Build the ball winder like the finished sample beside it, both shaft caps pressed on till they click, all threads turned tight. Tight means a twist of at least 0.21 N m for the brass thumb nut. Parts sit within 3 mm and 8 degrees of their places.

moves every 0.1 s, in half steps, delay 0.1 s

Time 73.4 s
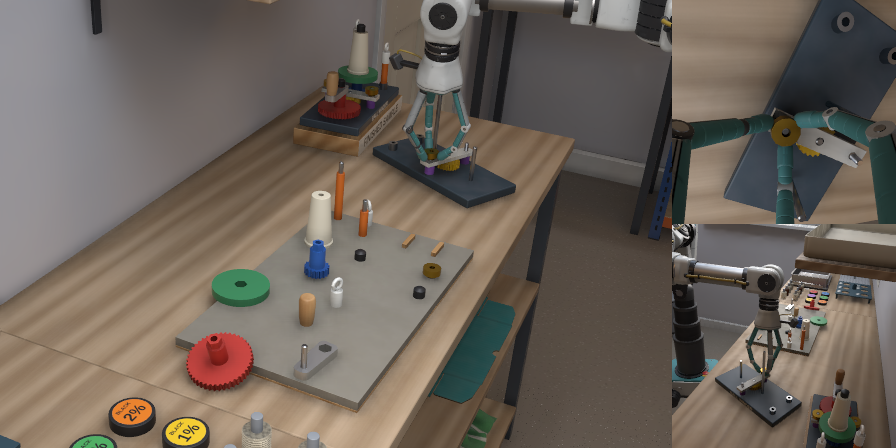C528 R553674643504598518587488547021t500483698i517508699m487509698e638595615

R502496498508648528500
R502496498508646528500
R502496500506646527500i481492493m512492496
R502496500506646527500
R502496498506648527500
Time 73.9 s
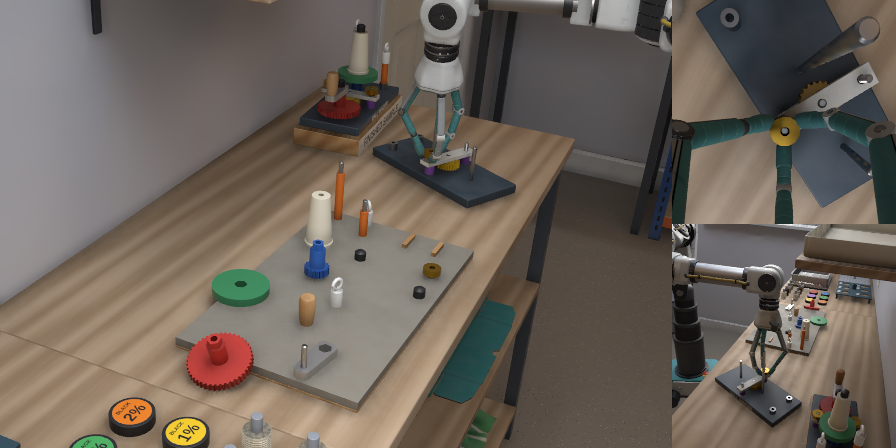C528 R553674643504598518587506450021t500482698i516508699m486508698e638595615

R502496498506648527500
R504498499506648527500
R504498499506648527500
R502498498506648527500i483491493m514494496
R502498498506648527500
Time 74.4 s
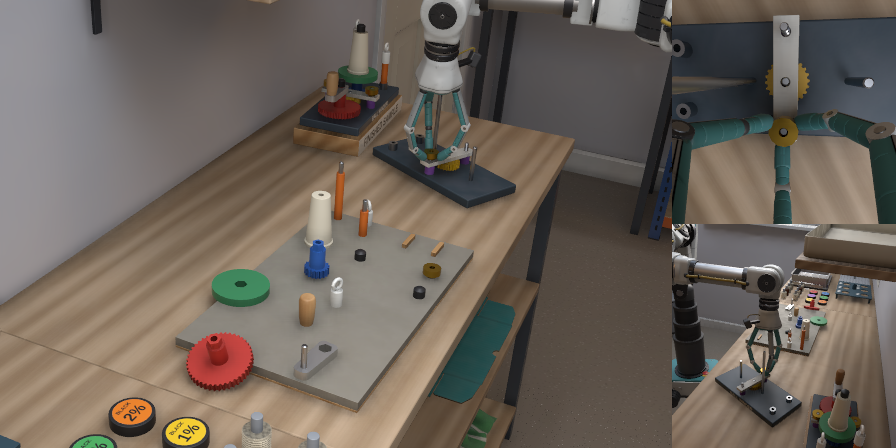C528 R553674643504598518502518402021t500482699i514509699m485507698e638595615

R502498498506648527500i485490494m516495495
R503496496506648527500t500509497i488492496m514497496
R503496496506646527500t500507498i490493497m511498497
R503498496507632523500t500505498i492495498m508498498
R503498496502558510500t500502499i497498499m503499499
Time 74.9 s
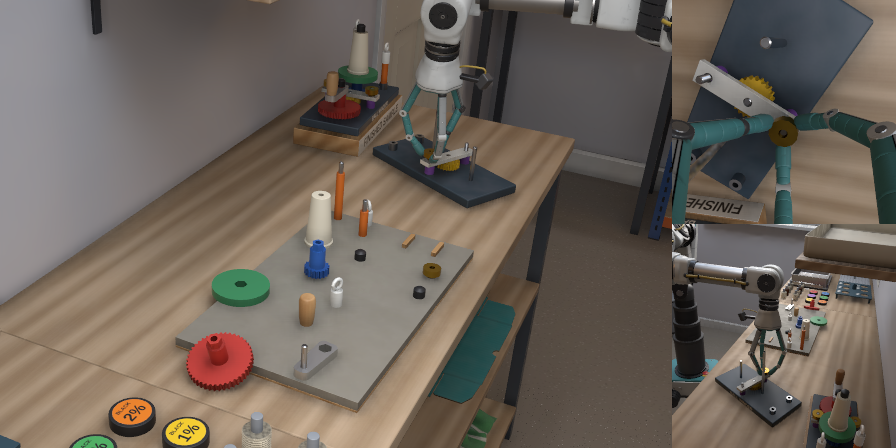C528 R553674643503598518415512449022t500482699i515508698m485508699e638595615

R503498496501470494500t500499500i500501500m500499500
R502498498497402481500t500499500i501501500m499499499
R500498498496368475500t500498500m499500499
R500496498496358473500t500497500i502500500m499502499
R500496498496354473500t500498500
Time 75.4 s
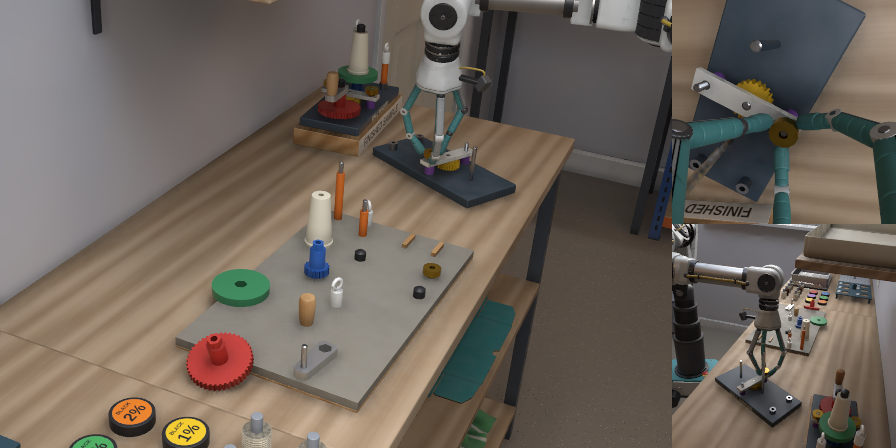C528 R553674643504598518422514439026t500481698i516511698m482508699e638595615

R503496496496354473500
R503496496494354473500t500499500i502501500m499502500
R503496496494354473500t500498501i502501501m499502501
R500496498494352473500i502501501m499502501
R500496498494352473500
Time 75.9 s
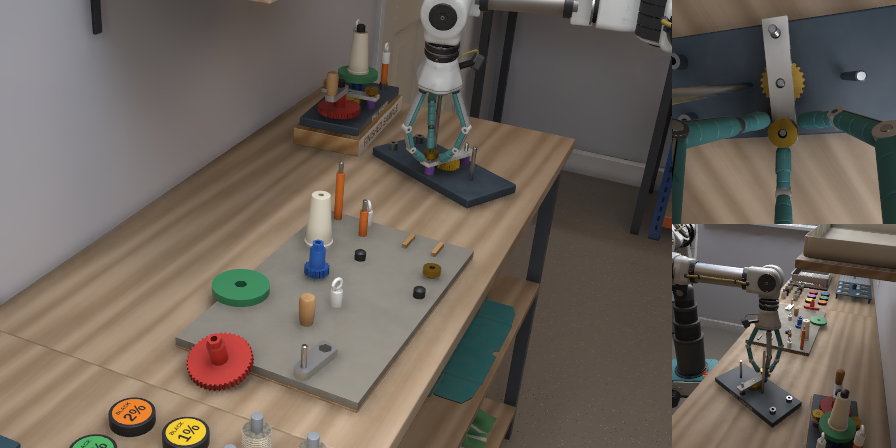C528 R553674643504598518512518402031t500478699i519511699m481511699e638595615

R500496498496352473500i501500500
R502496498496354473500
R503498496496354473500
R503498496494354473500
R503498496494352473500
